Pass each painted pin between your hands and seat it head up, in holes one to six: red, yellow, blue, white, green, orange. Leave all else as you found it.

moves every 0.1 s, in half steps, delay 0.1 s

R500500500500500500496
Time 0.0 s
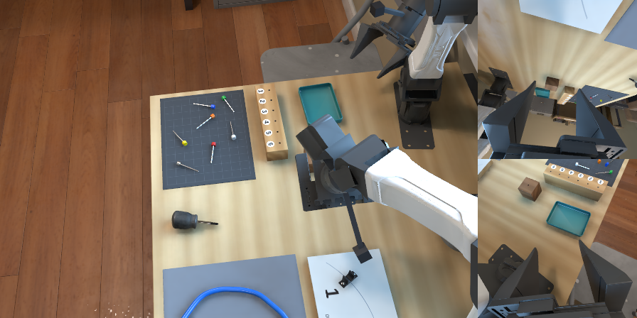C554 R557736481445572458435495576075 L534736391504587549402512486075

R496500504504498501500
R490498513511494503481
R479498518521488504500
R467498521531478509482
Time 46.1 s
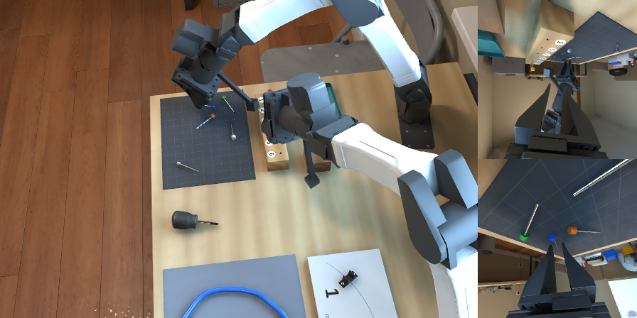C554 R466762479453587514470499405018 L503738439456554571412487455025

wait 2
R504522504 L499486499
R500492500497500500500 L501486499503500506500
R499458496494500503500 L503486500501500510500
R510440487489502497500 L501482501503500517500
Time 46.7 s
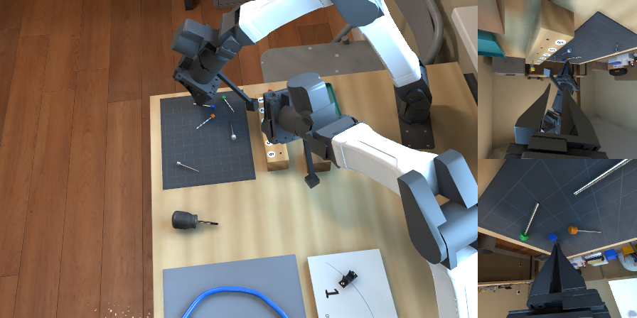C554 R465762479452587514470499405002 L503738439456554571412487455025

R526426478480504488500 L497478503503500525500
R539420465470506481500 L496474504504500533500
R553422454462508473500 L496468507505500537500
R567434443455510466500 L493460507508498540500
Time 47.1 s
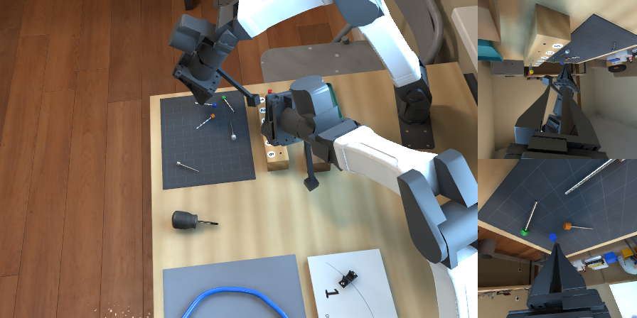C554 R467757477457590509470495405002 L504740439453553571413482455025

R578450431449512457500 L490454507508498540500
R584462426447512451500 L489454508511496540500
R583472422445512450500 L489458508510496538500
R580478422444512449500 L491478508505496537500
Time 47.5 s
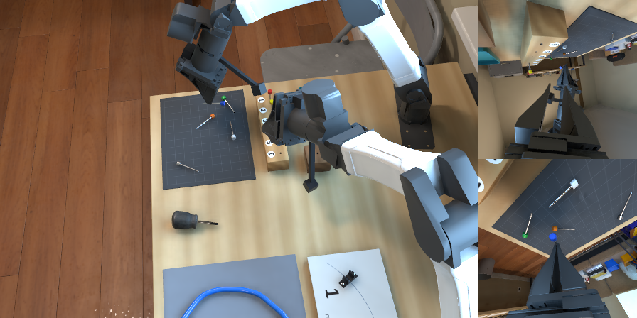C554 R474750470468595494466483408002 L504739439447546571415471455025

R577484424445512447500 L494498506501494535500
R576484426445514447500 L494504506500494534500
R573476429447514449500 L494508506501494533500
R567466429447514451500 L493512504500494531500
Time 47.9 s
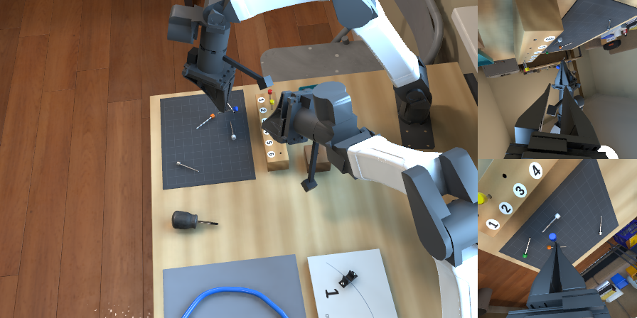C554 R482747461486596475459472413002 L503737440440538571420461454025

R563462430447514454500 L491516506500492531500
R557466433448514458500 L489510514501492527500
R552472438451514461500 L483500525504494524500
R544484448461512466500 L474498525
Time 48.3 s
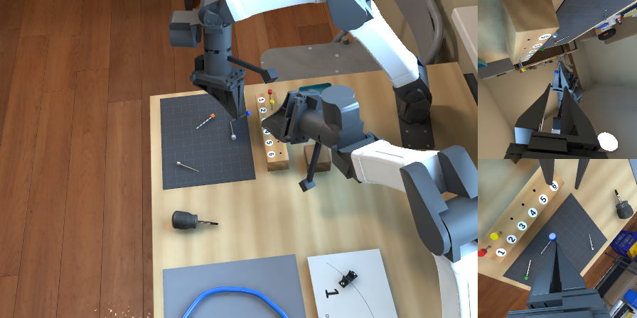C554 R489743453500590457450463422002 L503737442435530570426453452025

R537496461471510470500 L467500521503494511500
R529508475 L469496517
R523516486 L473488515
hold
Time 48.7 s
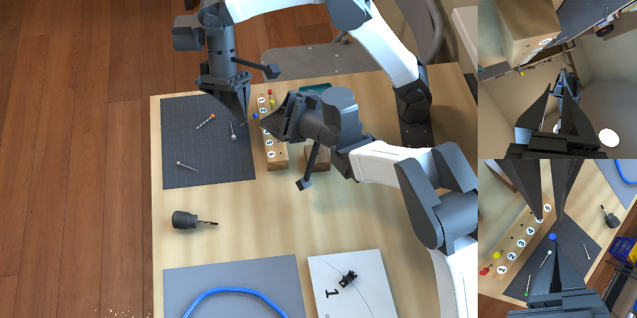C554 R493740448506585447445459428002 L501739444433528569429450451025

hold
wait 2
R506508500497504491500 L484502510501500504500
R503504500497502494500 L483506517499504504500
R503504500499502496500 L476514521496506504500
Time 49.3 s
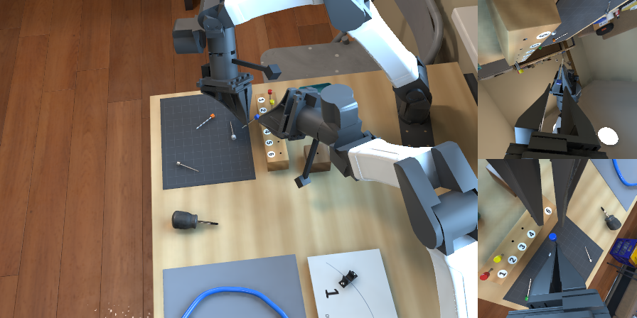C554 R494741448507584446444459428002 L500738444433527569429450450025

R501502499 L471522525493506504500
L470524527
L471522525
R500502497499502499500 L479520518
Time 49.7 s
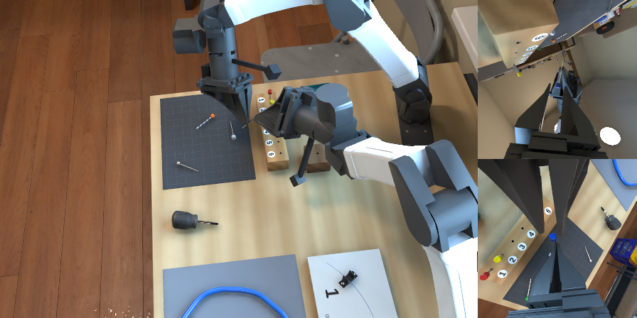C554 R494741448507584446444459428002 L498739446433526570429448452025

L484516513496502499500
hold
hold
hold
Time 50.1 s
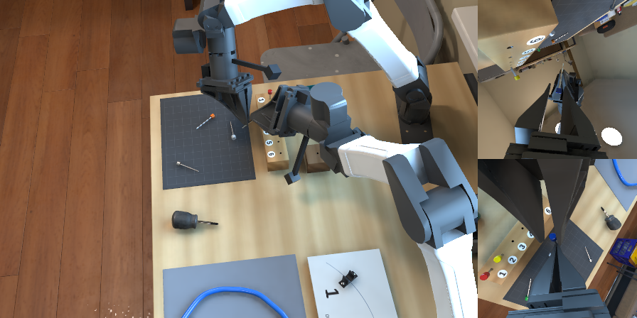C554 R494741448507584446444459428002 L496740448434526570429448452025

L491514503496502499482
hold
hold
hold
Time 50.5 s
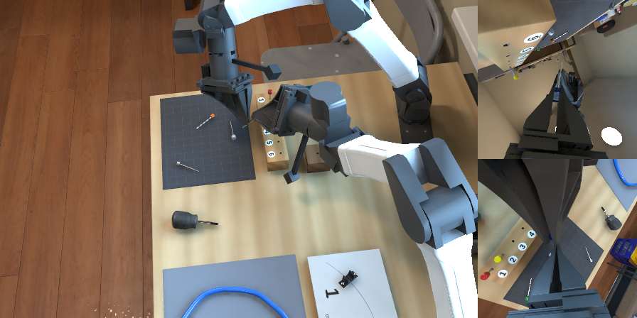C554 R494741448507584446444459428001 L496739448434526570429448452009

R500500497497502497517 L494516503496502499496
hold
hold
hold
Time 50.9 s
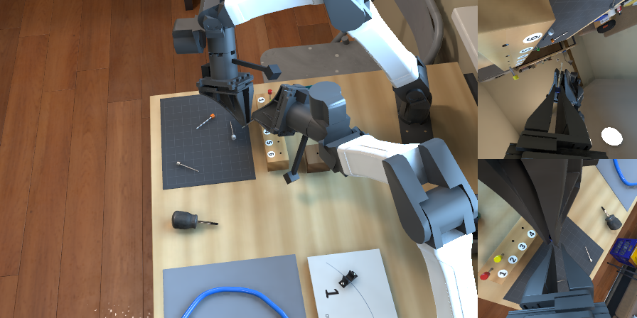C554 R494741448507584446444459428018 L496739448434526570429448452009

R500500500 L494512503
R496500507500500497500 L499492504500500497500
R490500518501502496500 L504474507504500493500
R483498528503512489500 L518472513503502483500
R474500537506524483500 L532474516502502467500
R468512542510538479500 L542472517499500453500
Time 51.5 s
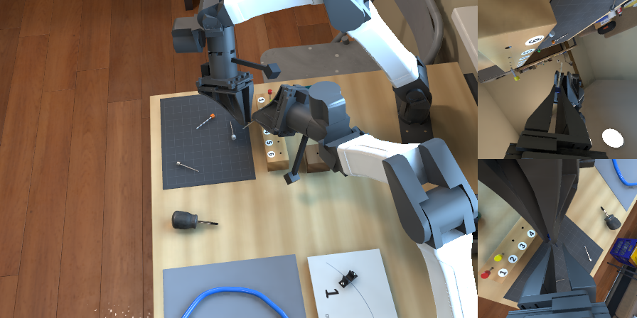C554 R493740448507584446444459428018 L496740448434528570428449453009

R468524542512550475500 L548470517499500442500
R473534538513556468500 L554470515498498435500
R477542534512560463500 L558474510496498431500
R481550532513562459500 L562482506495496426500
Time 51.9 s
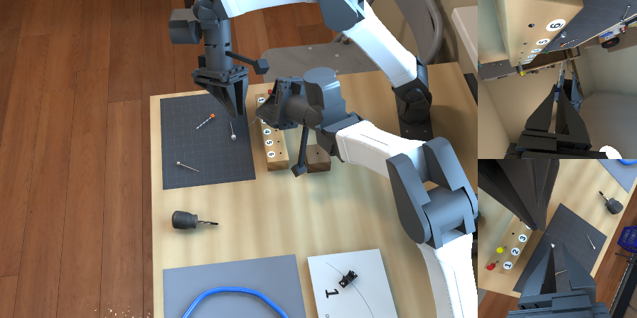C554 R489740453505585448431465437018 L499738451440539570421461453009

R486556531513562456500 L561496502491496425500
R490560530512560455500 L561514499488496422500
R490560530512560452500 L557542498484496421500
R487556532512558455500 L544578496479496428500
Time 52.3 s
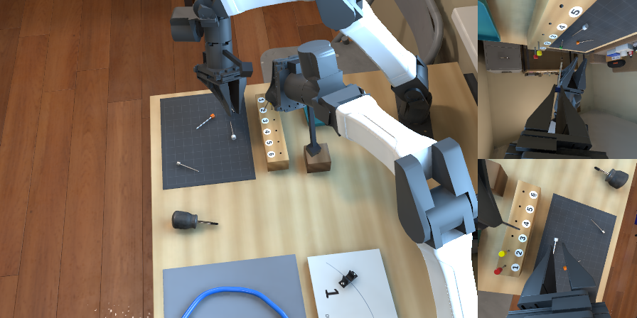C554 R487743456505586450414478454018 L504730454451551571414483452009

R484552535512558455500 L528604492477496436500
R486558531512552461500 L514604494479496453500
R487564527509542466500 L503584500485498470500
R490562518507530476500 L499556504492498483500
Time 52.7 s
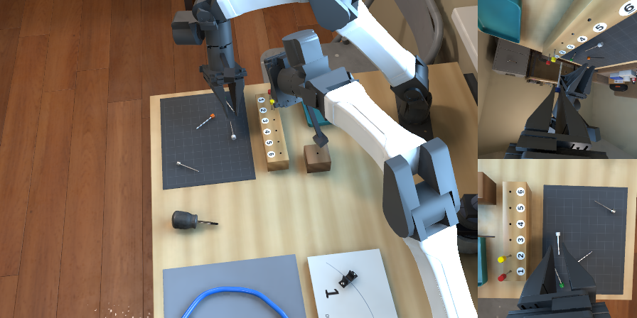C554 R485748459509587452404495474018 L507736456464564568413503451009

R494558511 L497528508
R499548507 L496508510
R504538504503506492500 L494502508
R504530504
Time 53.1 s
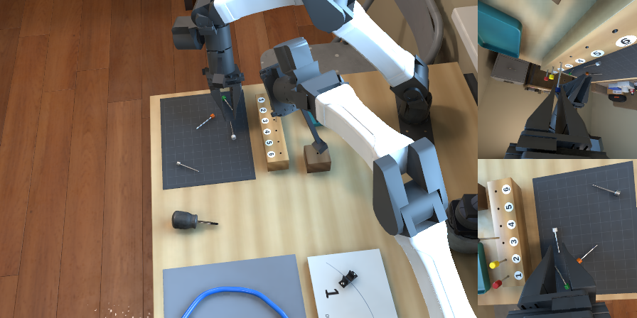C554 R484753461510587452401503485018 L508742456468569565413506451009

hold
hold
hold
L499524501
L501532501499498496500
